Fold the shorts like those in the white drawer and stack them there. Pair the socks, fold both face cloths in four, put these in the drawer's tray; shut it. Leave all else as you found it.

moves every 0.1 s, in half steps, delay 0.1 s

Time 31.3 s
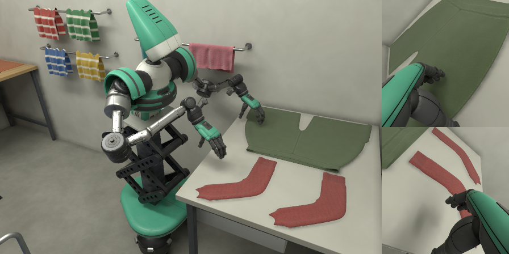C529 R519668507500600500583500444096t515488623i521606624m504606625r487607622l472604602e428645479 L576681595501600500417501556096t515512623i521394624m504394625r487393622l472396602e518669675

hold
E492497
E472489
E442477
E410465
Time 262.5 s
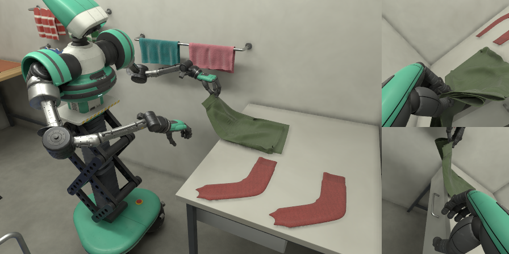C529 R484663522517597519563474573045t515517624i521577625m504577625r487577622l472579609e385627462 L529647606538591481419543541000t516460625i523445627m501449625r487453622l472451609e421637665

hold
hold
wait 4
L492494503
L485488509500500502500
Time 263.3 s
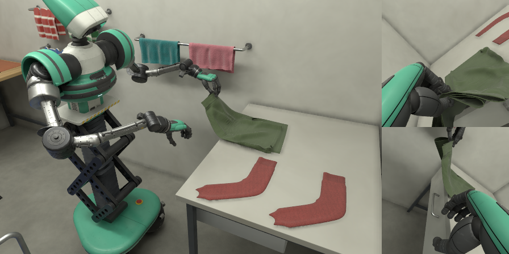C529 R484663522517597519563474573045t515517624i521577625m504577625r487577622l472579609e385627462 L529647606538591481419542542000t516460625i523445627m501449625r487453622l472451609e421637665

L478480514501500504500
L474476515501500504500
L471476517503500504500
L471478517503500506500
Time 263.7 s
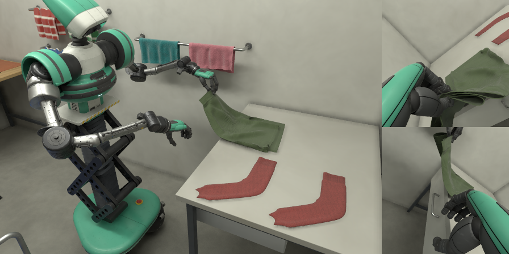C529 R484663522517597519563474573045t515517624i521577625m504577625r487577622l472579609e385627462 L525644608536591481419541542000t516460625i523445627m501449625r487453622l472451609e418636666

L476480514
L484484511
L491492506500500502500
hold
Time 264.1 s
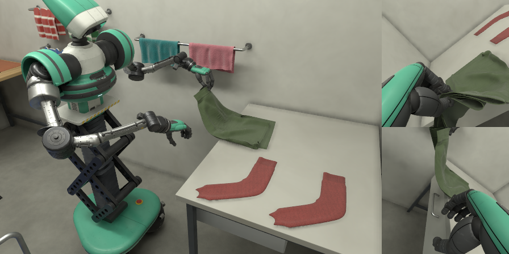C529 R483663522517597519563474573045t515517624i521577625m504577625r487577622l472579609e385627462 L520640612534592483418538542000t516460625i523446627m501449625r487453622l472451609e415635668

hold
hold
L498498500
hold
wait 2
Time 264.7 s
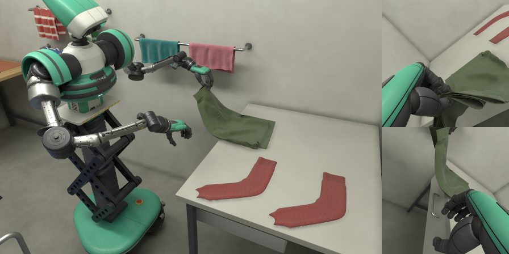C529 R484663522517597519563474573045t515517624i521577625m504577625r487577622l472579609e385627462 L520640612533593483418538542000t516460625i523446627m501449625r487453622l472451609e415635668

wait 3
L498496500
L492486503500500502500
L485474509503500504500
L481468509503502504500
L481470509503502504500
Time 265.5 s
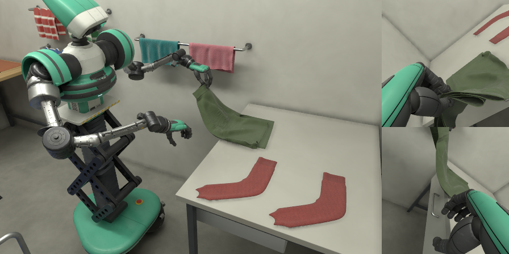C529 R484664522517597519563474573045t515517624i521577625m504577625r487577622l472579609e385627462 L518636613532593483417536543000t516460625i523446627m501449625r487453622l472451609e415634669

L489480506503500504500
hold
hold
hold
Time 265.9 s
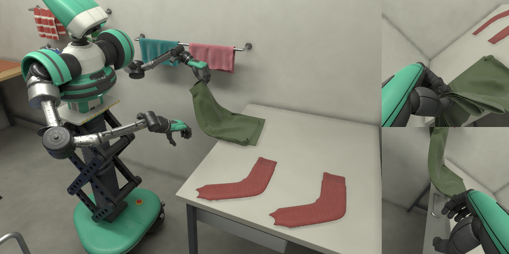C529 R483663522517597519563474573045t515517624i521577625m504577625r487577622l472579609e385627462 L516633614531594484417534543000t516460625i523446627m501449625r487453622l472451609e415633670

hold
hold
hold
hold
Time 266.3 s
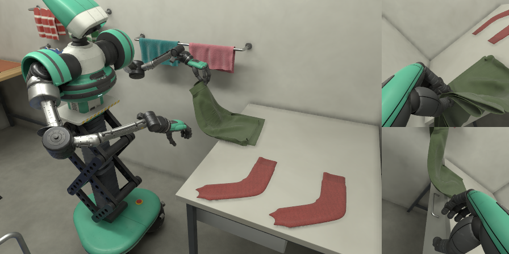C529 R483663522517597519563474573045t515517624i521577625m504577625r487577622l472579609e385627462 L516633614530594484417534543000t516460625i523446627m501449625r487453622l472451609e415633670

hold
hold
hold
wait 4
L509492494501500504500
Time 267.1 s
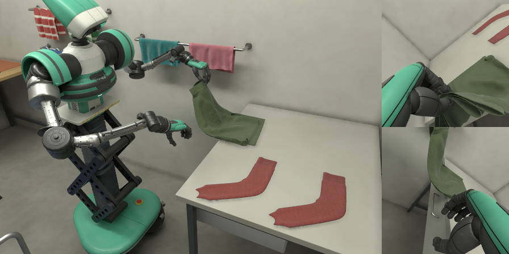C529 R483663522517597519563474573045t515517624i521577625m504577625r487577622l472579609e385627462 L516633614530594484417534543000t516460625i523446627m501449625r487453622l472451609e415633670

L520486488503500508500
L533480482506500509500
L541476477506500513500
L544476474507500515500
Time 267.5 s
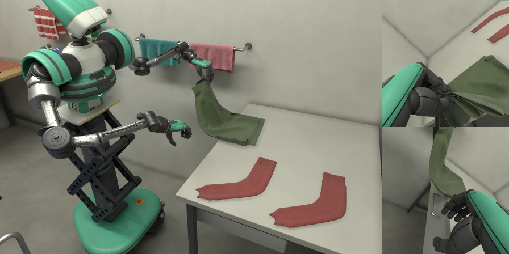C529 R483663522517597519563474573045t515517624i521577625m504577625r487577622l472579609e385627462 L521630611525596487415528544000t516460625i523446627m501449625r487453622l472451609e423628671

L546482476508500513500
L546488476508500513500
L544494474506500513500
L543496476506498511500e556424494
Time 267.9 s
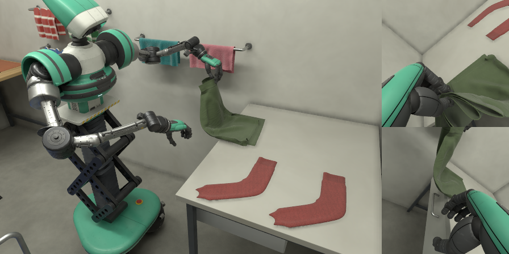C529 R483663522517597519563474573045t515517624i521577625m504577625r487577622l472579609e385627462 L530627605514599492413516546000t516460625i523446627m501449625r487453622l472451609e440613673

L542498482506498511500e553464476
L542498482506498511500e552508458
L544498474506500513500e558532439
L547496469506502513500
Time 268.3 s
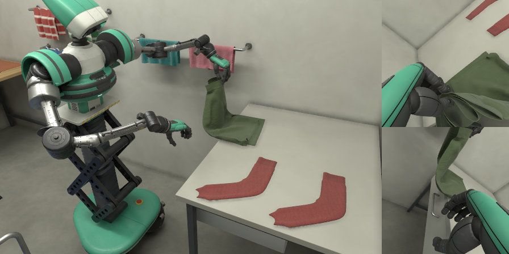C529 R483663523517597519563474573045t515517624i521577625m504577625r487577622l472579609e385627462 L539628602505600497411506545000t516460625i523446627m501449625r487453622l472451609e452605669

L547496469506502511500
L544500472508500511500
L542508472508500511500
L540516475506500511500
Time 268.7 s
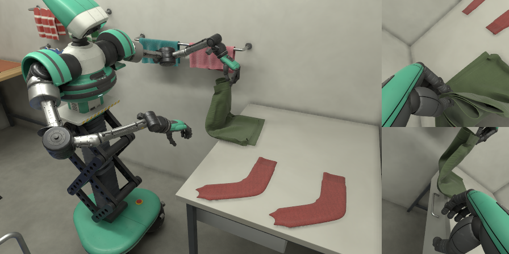C529 R484663522517597519563474573045t515517624i521577625m504577625r487577622l472579609e385627462 L549628596495600502411494545000t516460625i523446627m501449625r487453622l472451609e464610653

L541524477506500509500
L541530477506500509500
L539536477506500511500
L533536480506500509500
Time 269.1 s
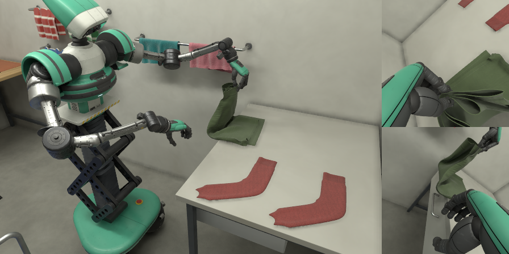C529 R484663522517597519563474573045t515517624i521577625m504577625r487577622l472579609e385627462 L557635591486599506412485545000t516460625i523446627m501449625r487453622l472451609e472609639

L528530485505500507500
L519518491505500503500
L508508497
hold
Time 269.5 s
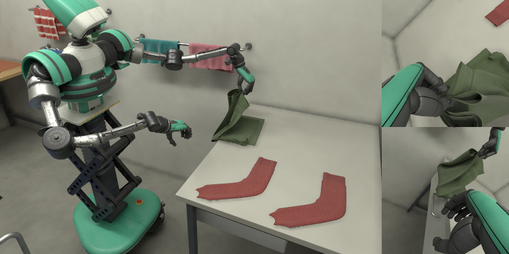C529 R484664522517597519563474573045t515517624i521577625m504577625r487577622l472579609e385627462 L562641588481598510413479545000t516460625i523446627m501449625r487453622l472451609e476607628

hold
hold
hold
hold
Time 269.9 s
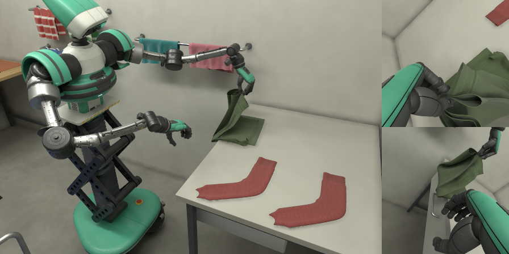C529 R483663522517597519563474573045t515517624i521577625m504577625r487577622l472579609e385627462 L562641588482598510413479545000t516460625i523446627m501449625r487453622l472451609e476607629

hold
hold
hold
hold
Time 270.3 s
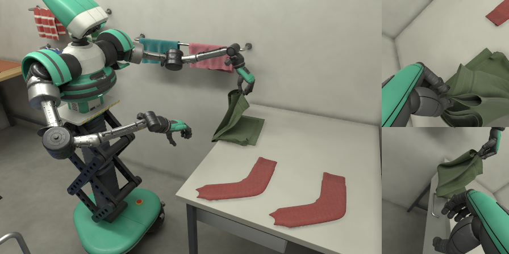C529 R483663522517597519563474573045t515517624i521577625m504577625r487577622l472579609e385627462 L562641588482598510413479545000t516460625i523446627m501449625r487453622l472451609e476607629

hold
hold
hold
hold
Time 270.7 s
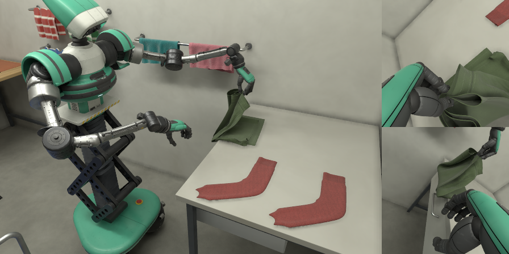C529 R484663522517597519563474573045t515517624i521577625m504577625r487577622l472579609e385627462 L562641588482598510413479545000t516460625i523446627m501449625r487453622l472451609e476607629

hold
hold
hold
hold
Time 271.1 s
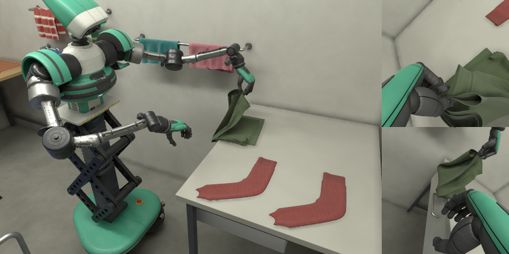C529 R484663522517597519563474573045t515517624i521577625m504577625r487577622l472579609e385627462 L562641588482598510413479545000t516460625i523446627m501449625r487453622l472451609e476607629

hold
hold
hold
hold
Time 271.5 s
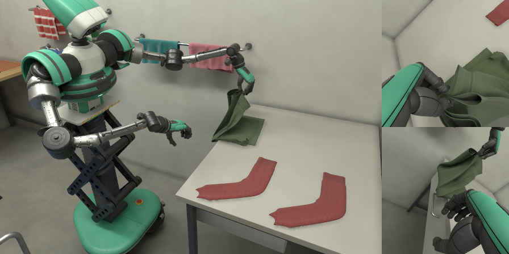C529 R483663522517597519563474573045t515517624i521577625m504577625r487577622l472579609e385627462 L562641588482598510413479545000t516460625i523446627m501449625r487453622l472451609e476607629

hold
hold
hold
hold
hold
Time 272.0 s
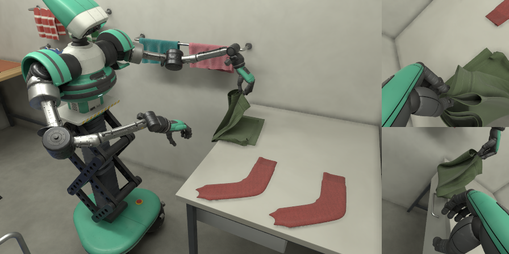C529 R484663522517597519563474573045t515517624i521577625m504577625r487577622l472579609e385627462 L562641588482598510413479545000t516460625i523446627m501449625r487453622l472451609e476607629

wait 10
L498498500
L496498501 B502500500
L494498503 B503500500
L493500505 B505500500
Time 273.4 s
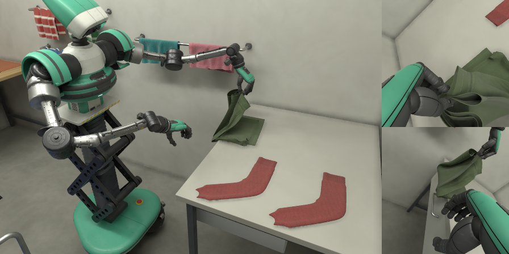C529 R484663522517597519563474573045t515517624i521577625m504577625r487577622l472579609e385627461 L562640588482598510413479545000t516460625i523446627m501449625r487453622l472451609e476607629

L491500506 B506500500
L487498506 B507500500
L483500507500500502500 B508500500
L481498509 B510500500
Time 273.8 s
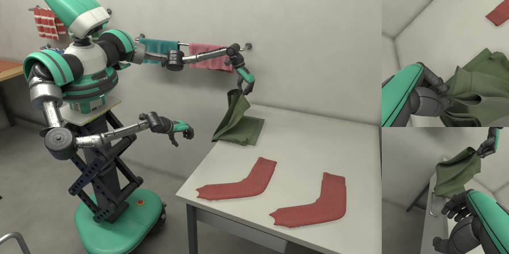C529 R486664521517597519563474573045t515517624i521577625m504577625r487577622l472579609e387627460 L562641588482598510413479545000t516460625i523446627m501449625r487453622l472451609e477608631

L479498510 B512500500
L479500510 B512500499
L478500512 B513500499
L474498515 B514500500
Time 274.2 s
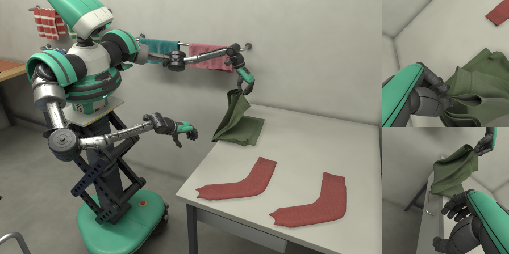C529 R491664518517597519563474573045t515517624i521577625m504577625r487577622l472579609e392627458 L562641588481598510413479545000t516460625i523446627m501449625r487453622l472451609e480611634

L472498515 B515500500
L472500515 B515500500
L472500513 B516500500
L470500515 B517500500
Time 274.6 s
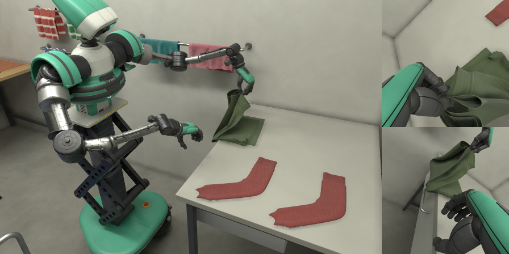C529 R497663515517597519563474573045t515517624i521577625m504577625r487577622l472579609e398627455 L562641588482598510413479545000t516460625i523446627m501449625r487453622l472451609e482612638

L470498515 B517500499
L470500515 B517500499
L470500516 B517500500
L469498518 B517500500
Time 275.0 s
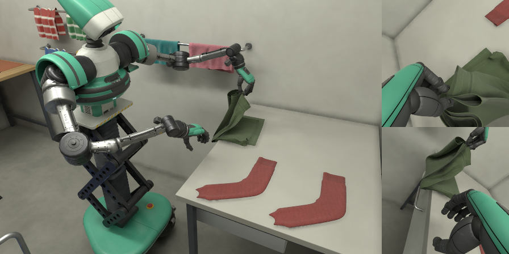C529 R503664512517597519564474573045t515517624i521577625m504577625r487577622l472579609e403627452 L562641588482598510413479545000t516460625i523446627m501449625r487453622l472451609e484612640

L471498517 B517500500
L470498516e480486534 B516500499
L472498513 B516500500
L472498513 B515500500
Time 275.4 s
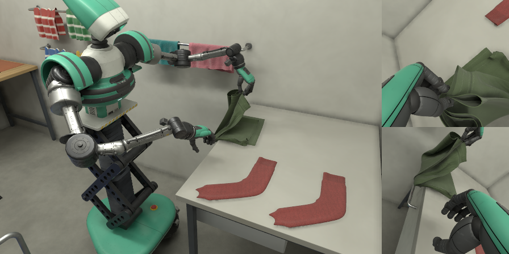C529 R510663508517597519564474573045t515517624i521577625m504577625r487577622l472579609e411627448 L562641588482598510413479545000t516460625i523446627m501449625r487453622l472451609e486610645

L472498515498500502500 B515500500
L474500515 B514500499
L478498512 B513500500
L479500510 B512500500
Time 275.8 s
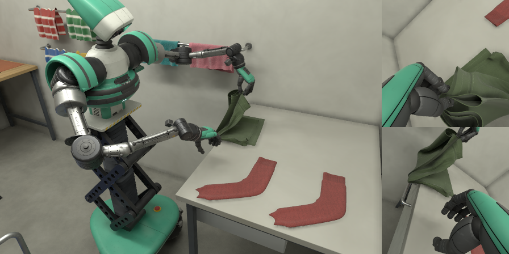C529 R515664506517597519564474573045t515517624i521577625m504577625r487577622l472579609e415627446 L562641588481598510413479545000t516460625i523446627m501449625r487453622l472451609e488608647

L479498510 B511499500
L482498511 B509499499
L485498509 B508500500
L487496506 B507501500
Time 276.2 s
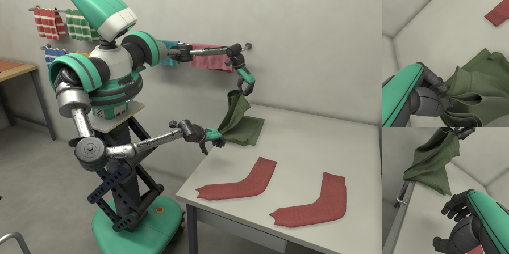C529 R518664503517597519564474573045t515517624i521577625m504577625r487577622l472579609e419627443 L562641587481598510413479545000t516460625i523446627m501449625r487453622l472451609e488604649

L489498506 B506500500
L493500505 B504500500
L494498503 B503500500
hold
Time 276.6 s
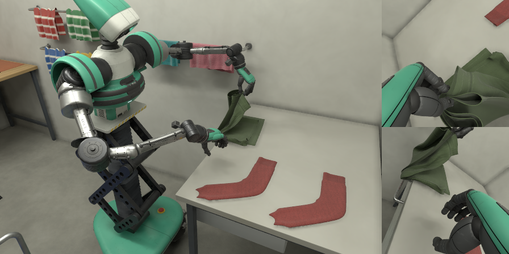C529 R521664503517597519564474573045t515517624i521577625m504577625r487577622l472579609e421627442 L563641588481598510413479545000t516460625i523446627m501449625r487453622l472451609e489602651

hold
hold
hold
hold
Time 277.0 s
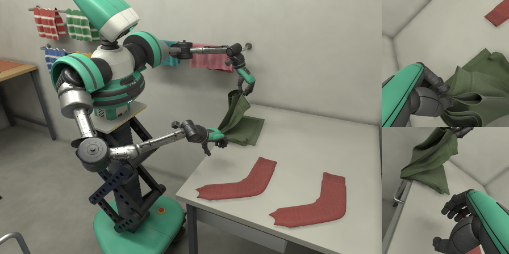C529 R520663503517597519564474573045t515517624i521577625m504577625r487577622l472579609e422627442 L562641588481598510413479545000t516460625i523446627m501449625r487453622l472451609e489601651

hold
hold
hold
hold
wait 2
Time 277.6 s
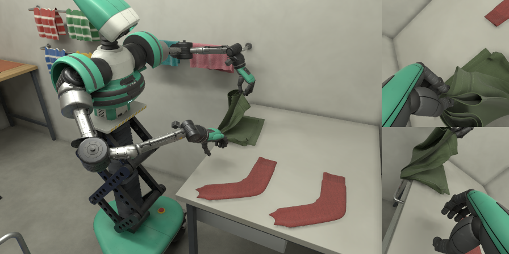C529 R520663503517597519564474573045t515517624i521577625m504577625r487577622l472579609e422627442 L562641588481598510413479545000t516460625i523446627m501449625r487453622l472451609e489601651

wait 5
L506504497500500502500
L513512494503500506500
L522522488506500509500
L528526485506500511500
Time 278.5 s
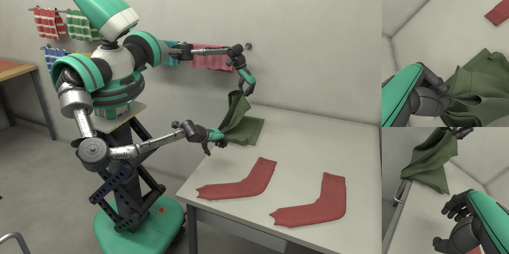C529 R520663503517597519564474573045t515517624i521577625m504577625r487577622l472579609e422627442 L564642587479597510414477545000t516460625i523446627m501449625r487453622l472451609e491604649

L530528484506500511500
L530528484508500511500
L528530485508500511500
L528530485506500511500
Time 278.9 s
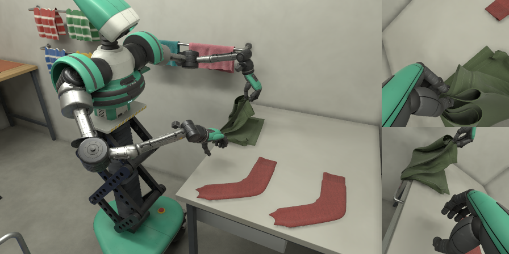C529 R521664503517597519564474573045t515517624i521577625m504577625r487577622l472579609e422627442 L570648584471595515416467544000t516460625i523446627m501449625r487453622l472451609e498612638

L528528485506500511500
L530528484508500511500
L530528486508500511500
L528528487506500511500
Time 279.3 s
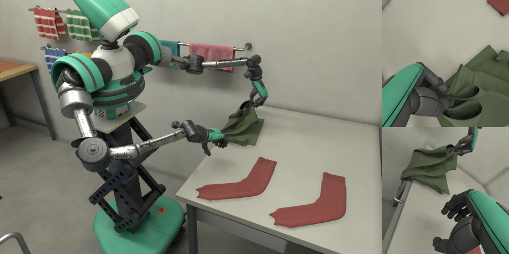C529 R521663503517597519564474573045t515517624i521577625m504577625r487577622l472579609e422627442 L575655581462591519420458542000t516460625i523446627m501449625r487453622l472451609e504614626

L522524488506500509500
L517516491505500505500
L509508496
L504502497500500500500
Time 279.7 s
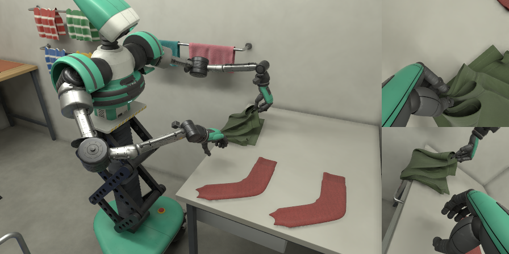C529 R521664503517597519564474573045t515517624i521577625m504577625r487577622l472579609e422627442 L580660579456587523423450540000t516460625i523446627m501449625r487453622l472451609e509614615

L500498500
hold
hold
hold
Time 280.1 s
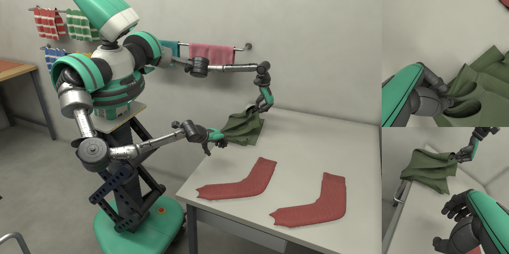C529 R521663503517597519564474573045t515517624i521577625m504577625r487577622l472579609e422627442 L581660579456587523423450540000t516460625i523446627m501449625r487453622l472451609e509614615

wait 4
L504504497
L509510496
L515516493
L521522490
